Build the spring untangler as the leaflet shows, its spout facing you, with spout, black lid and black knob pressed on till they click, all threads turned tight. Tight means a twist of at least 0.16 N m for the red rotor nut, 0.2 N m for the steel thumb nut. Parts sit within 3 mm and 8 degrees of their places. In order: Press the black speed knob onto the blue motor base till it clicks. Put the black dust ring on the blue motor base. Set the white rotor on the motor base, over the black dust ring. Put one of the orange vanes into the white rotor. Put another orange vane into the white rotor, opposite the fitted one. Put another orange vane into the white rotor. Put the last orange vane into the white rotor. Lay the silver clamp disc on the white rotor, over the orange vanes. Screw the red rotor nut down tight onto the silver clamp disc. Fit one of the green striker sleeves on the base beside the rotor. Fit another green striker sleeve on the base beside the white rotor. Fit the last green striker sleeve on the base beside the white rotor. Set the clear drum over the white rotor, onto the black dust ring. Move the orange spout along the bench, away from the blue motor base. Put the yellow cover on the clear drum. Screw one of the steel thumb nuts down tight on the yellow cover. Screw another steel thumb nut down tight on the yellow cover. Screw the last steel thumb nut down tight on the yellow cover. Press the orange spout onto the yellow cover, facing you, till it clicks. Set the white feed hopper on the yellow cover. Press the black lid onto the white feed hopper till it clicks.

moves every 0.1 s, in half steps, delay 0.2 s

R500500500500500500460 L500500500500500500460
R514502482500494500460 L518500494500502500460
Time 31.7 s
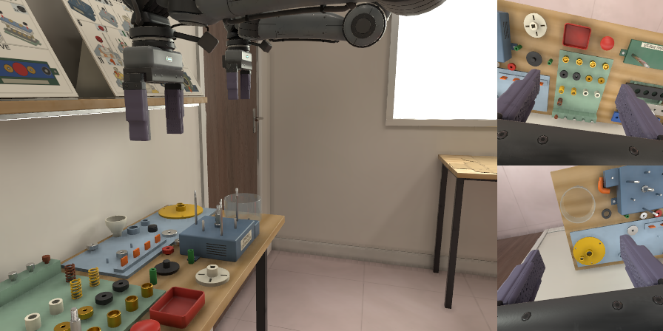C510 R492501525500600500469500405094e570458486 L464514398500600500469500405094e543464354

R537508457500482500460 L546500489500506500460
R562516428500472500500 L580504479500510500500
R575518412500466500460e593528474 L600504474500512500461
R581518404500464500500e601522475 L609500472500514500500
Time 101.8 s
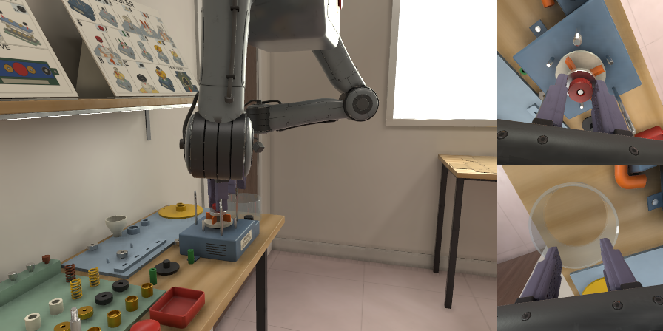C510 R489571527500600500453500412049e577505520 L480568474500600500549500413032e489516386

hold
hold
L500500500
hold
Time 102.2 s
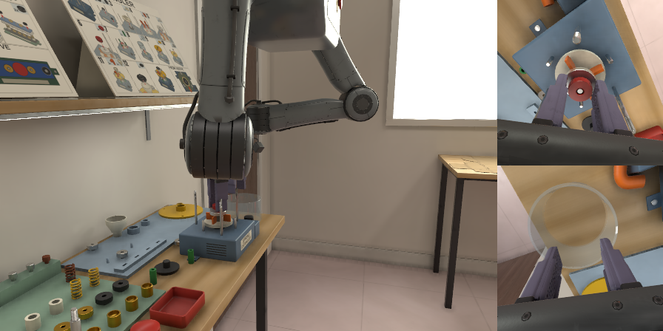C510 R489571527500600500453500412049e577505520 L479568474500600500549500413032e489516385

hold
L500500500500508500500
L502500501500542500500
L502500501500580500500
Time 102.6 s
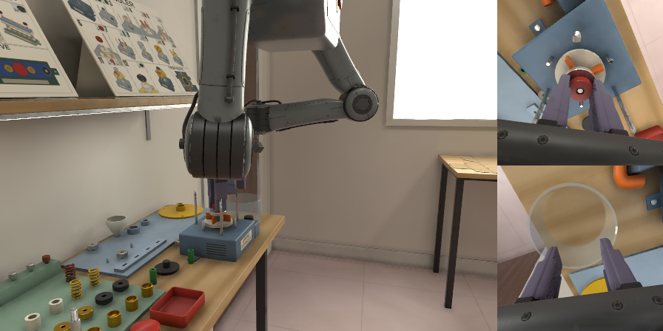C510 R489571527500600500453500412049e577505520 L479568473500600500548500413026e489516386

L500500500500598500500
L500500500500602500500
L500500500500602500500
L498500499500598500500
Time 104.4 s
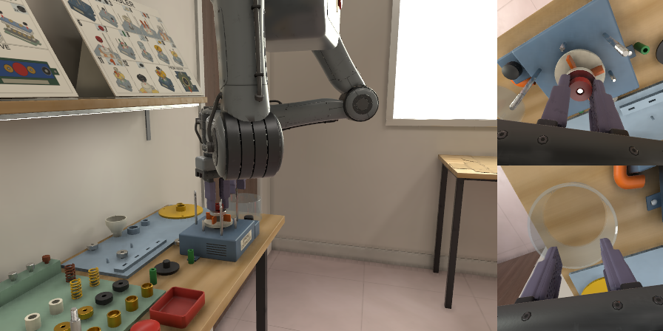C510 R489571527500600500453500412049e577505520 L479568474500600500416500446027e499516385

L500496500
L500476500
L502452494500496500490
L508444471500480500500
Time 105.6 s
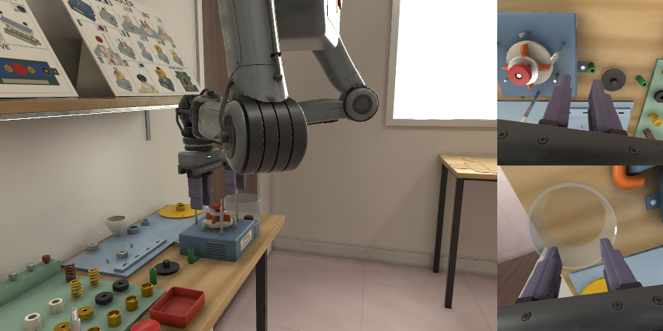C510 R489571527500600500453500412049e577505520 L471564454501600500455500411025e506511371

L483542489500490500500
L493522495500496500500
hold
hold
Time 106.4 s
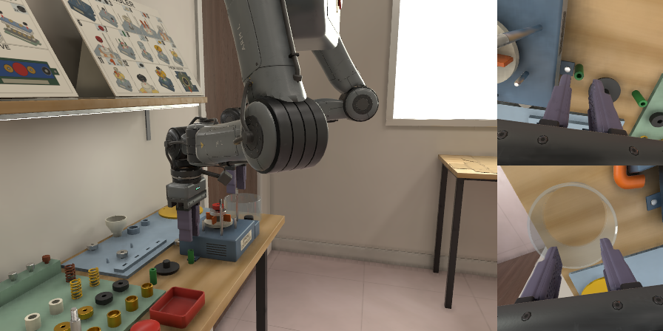C510 R489571527500600500453500412049e577505520 L465578450500600500468500405025e512511374

L499536502502500501480
L500518500
L503508499
hold
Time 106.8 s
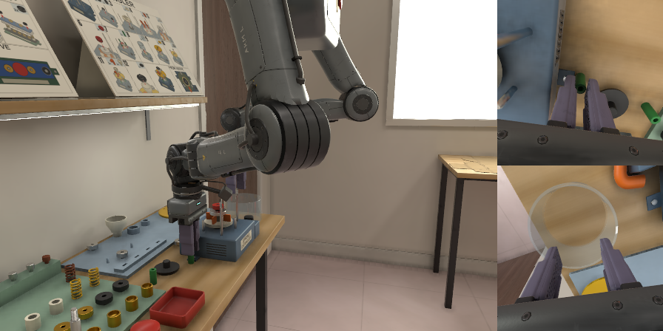C510 R489571527500600500453500412049e577505520 L465587451500600500468500405014e513512377

L503504499
L503482499
L503454499498500499500
L500432500
L500426504500496500500
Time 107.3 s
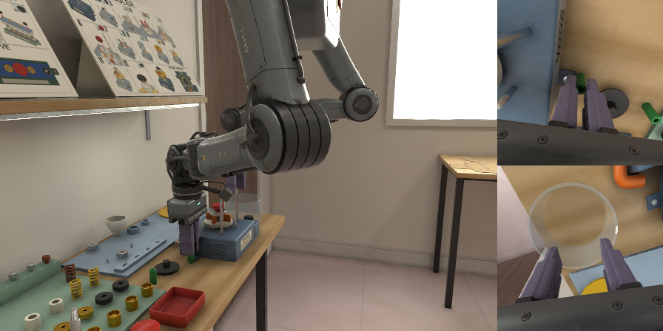C510 R489571527500600500453500412049e577505520 L465586451500600500468500405013e513512377

L513438527500474494500
L522454550500450489500
L521466563500444494500
L516476554497448501500
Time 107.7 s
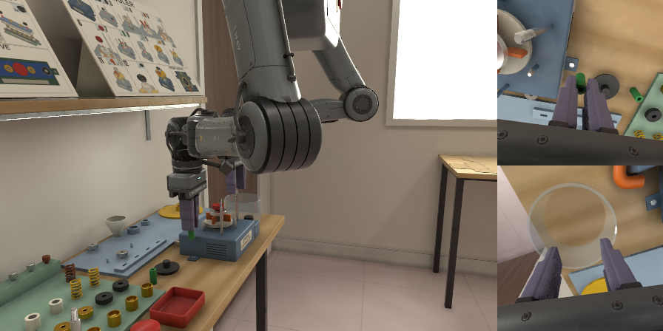C510 R489571527500600500453500412049e577505520 L466572453501600500477501403013e509512374

L511488535498460506500
L508498523500472506500
L506502511
L502500505500496500500
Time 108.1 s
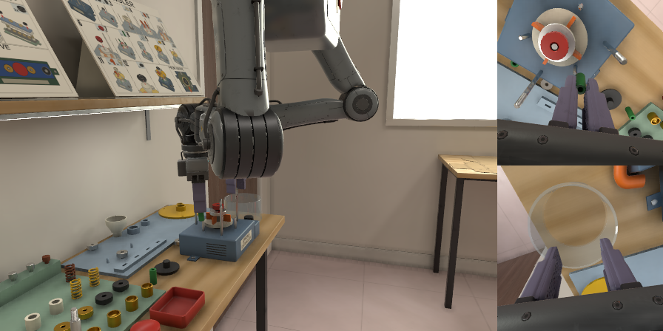C510 R489571527500600500453500412049e577505520 L470566464501600500514500401013e497515379

hold
L500500500
hold
L500504500499500502500
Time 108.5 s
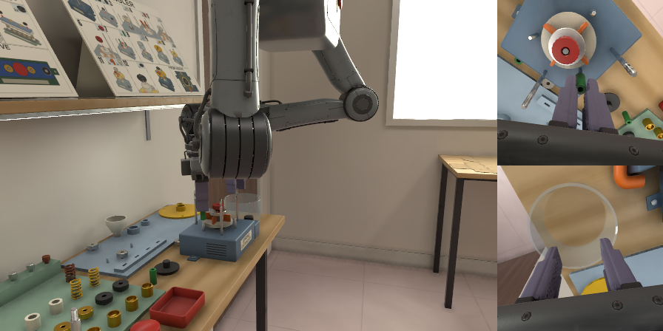C510 R489571527500600500453500412049e577505520 L471566466500600500521500402013e495515380

L500510500498502504500
L498522499500502504500
L500534500
L502532501
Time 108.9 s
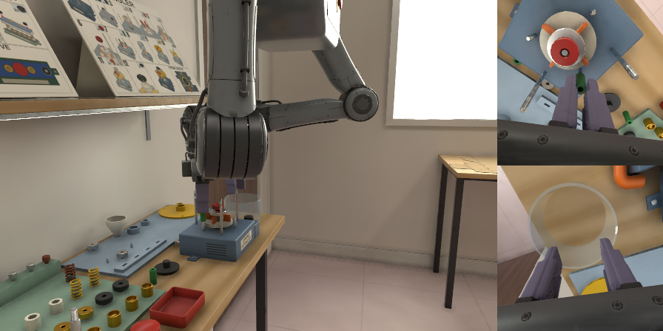C510 R489571527500600500453500412049e577505520 L471568466498600499520500402013e494515380

L500522500
L500510500
hold
hold
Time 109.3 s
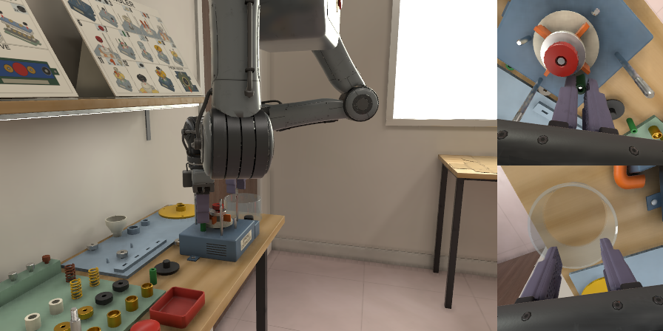C510 R489571527500600500453500412049e577505520 L471574466498600500520500402013e496515380

hold
L500500500500500500510
L500500500500500500508
hold
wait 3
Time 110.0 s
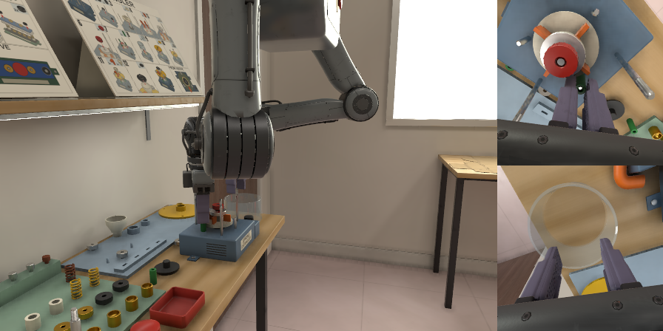C510 R489571527500600500453500412049e577505520 L471574466498600500520500402013e496515380

R488502488500498500500 L498484499
R466508468500496500500 L497456497
R441512449500492500476 L484460472500504500504
R424516432500490500500 L460498434498512499500
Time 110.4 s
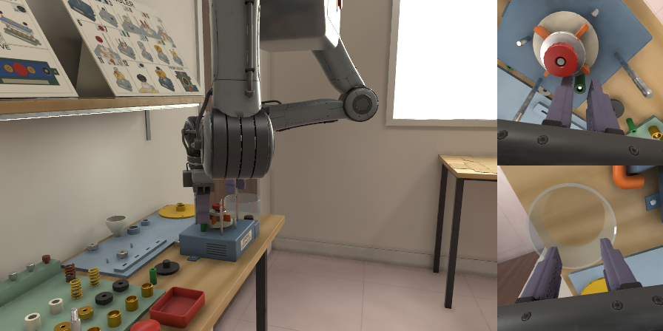C510 R488571526500600500454500411049e576506521 L471572466498600500520500402021e495515380

R418520421500490500500 L447532404499518497500
R416522420499488502500 L442542394501520498500
R419522425497488501500 L442542394500520500500
R424524427498488499500 L443540396498520499500
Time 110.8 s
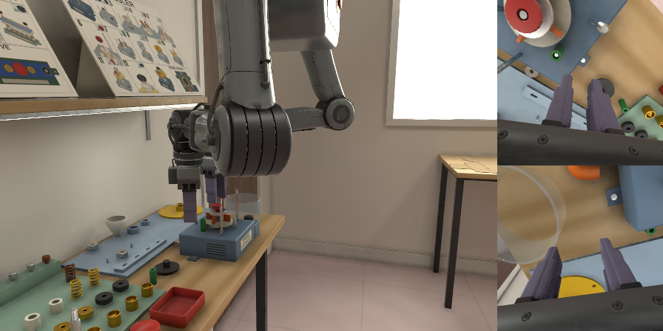C510 R473575512501600501460501408049e560513530 L463570454499600500512500401025e504512374

R437520439500490500500 L453534411498518499500
R454514459499494502500 L467526434500512500500
R475508477 L481516462499506502500
hold
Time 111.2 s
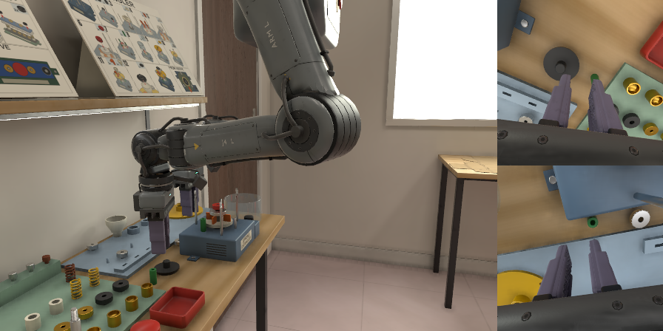C510 R456580497501600501468501405025e541518525 L452579432500600500497500400025e526509383

L497502497
hold
hold
L500500500
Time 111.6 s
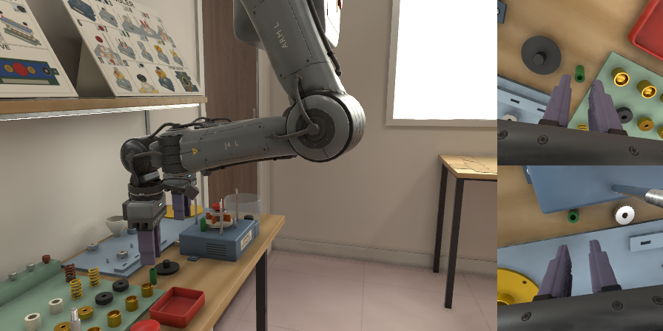C510 R453581494500600500469500405025e537518523 L449581427500600500495500400025e528509386

R503500499
R519504495
R535510489
R535522489
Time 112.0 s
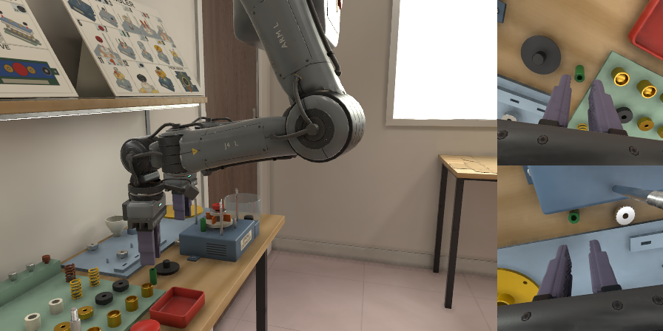C510 R454581494500600500469500405025e538518523 L449581427500600500495500400025e528509386

R525532493
R510532498
R503524499500500500475
R501512498
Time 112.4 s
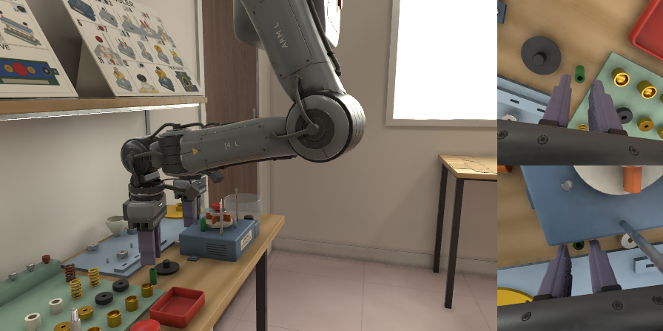C510 R460586492500600500469500405025e543518524 L449581427500600500495500400025e528509386

hold
R500500500
hold
hold
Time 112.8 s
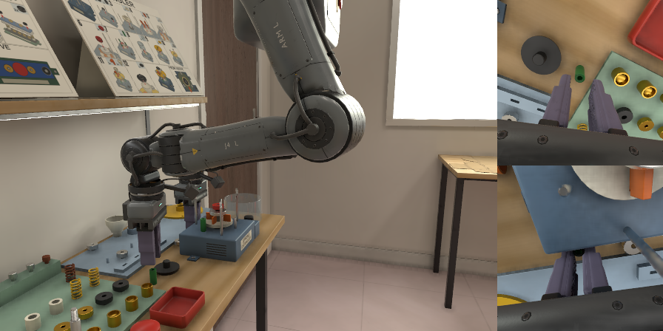C510 R460588492500600500469500405013e543518523 L449581427500600500495500400025e528509386

R500496500
R500470500
R500440500
R502424501
R508422497500502500500
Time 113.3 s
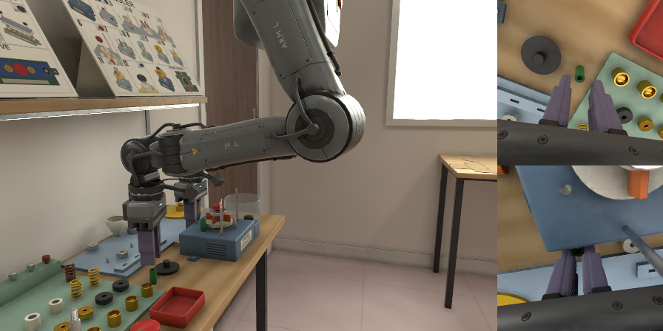C510 R460586492500600500469500405013e543517524 L449581427500600500495500400025e528509386

R541438485501518498500
R572458473501536498500
R571476475500536500500
R551488482498526499500
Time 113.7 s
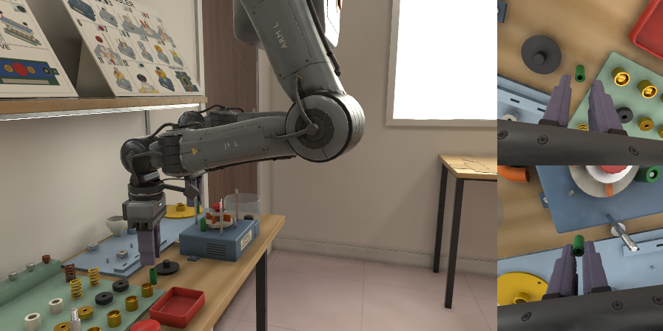C510 R464570490500600500463500407013e543517533 L449581427500600500495500400025e528509386

R524496488498514499500
R509498495
hold
hold
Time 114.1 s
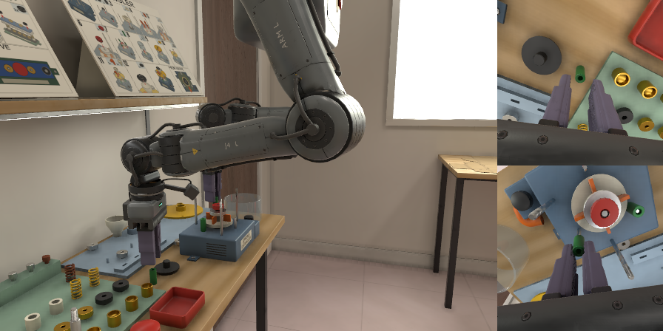C510 R475566486500600500446500416013e545515541 L449581427500600500495500400025e528509386

R498508499 L502520501
R498518499501498498500 L504538502
R500528500 L504536502
R500534500 L500526500
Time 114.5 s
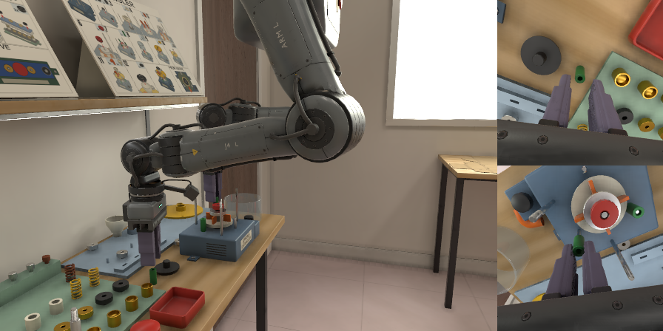C510 R475567486500600500445500416013e546515541 L449583427500600500495500400025e528509387

R500532500 L498514499
R500524500
hold
hold
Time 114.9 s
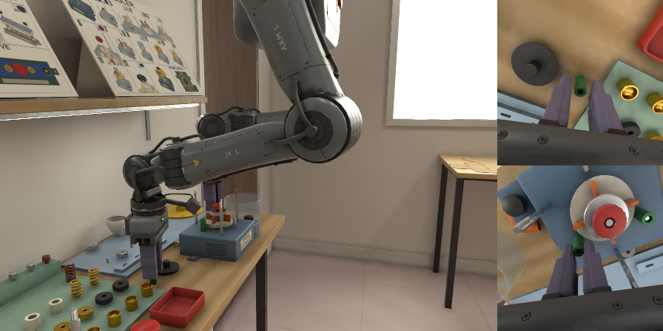C510 R475574486501600500446501416013e548515537 L450589427500600500495500400025e528510388

R500502500500500500510 L500500500500502500475
R500502500500500500508
hold
hold
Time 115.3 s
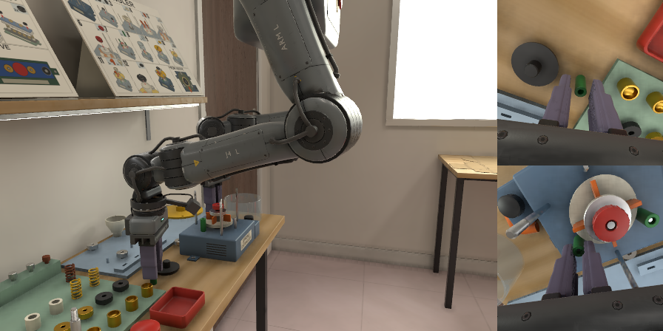C510 R475575486501600500446500416013e548515536 L450589427500600500494500400025e528510388

hold
hold
R500494500 L500496500
R500468500 L502480501500498500500
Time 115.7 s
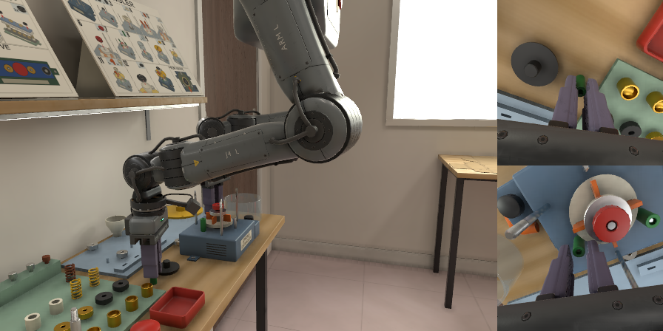C510 R475575486501600500446500416021e548515536 L450589427500600500494500400013e528510388

R501446509500502504494 L509462504
R509466547501502524500 L535462515
R521496585499502539500 L566470529
R536510595498502521500 L588478539
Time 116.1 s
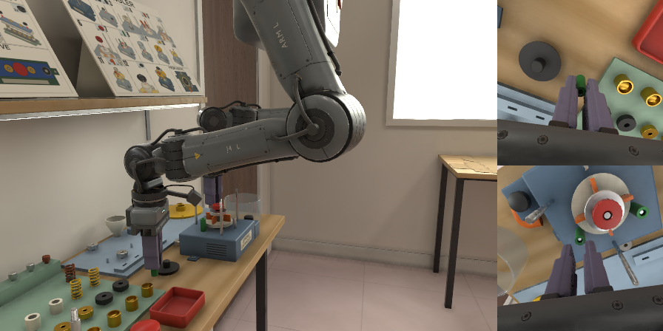C510 R475567488496600500445498416015e546515541 L451583428499600500495500400013e528509386

R536514586500500496500e619480426 L590480539
R531516571501500481500e579494405 L587476541
R527514561502498475500e529502436 L592472555e391496429
R520510550503498477500 L593470573
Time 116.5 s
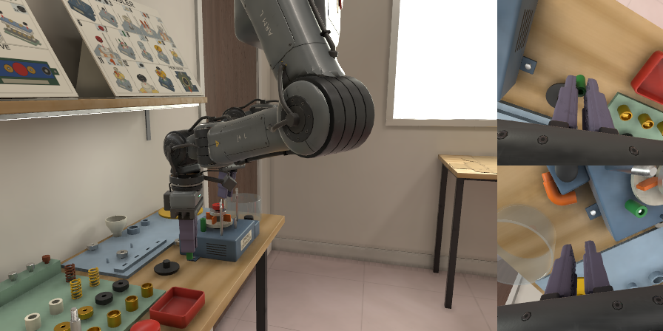C510 R482570507488599499445492417015e569507543 L470578436499600499495499400013e524505368

L584468580
R502502505 L567468589
L540470601
L512472600
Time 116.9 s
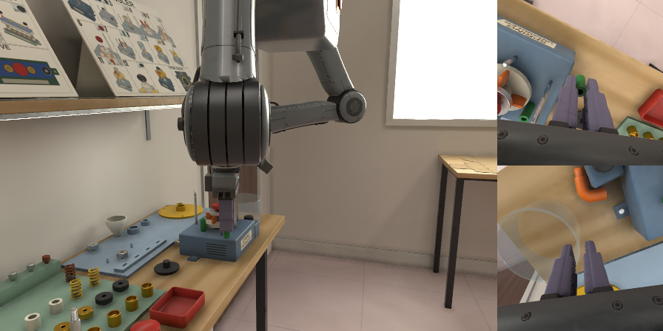C510 R485571514500600500446500416015e572507534 L488571450499600499495499400013e495506360

L493480579501502498500
L486490548
L492496520
hold
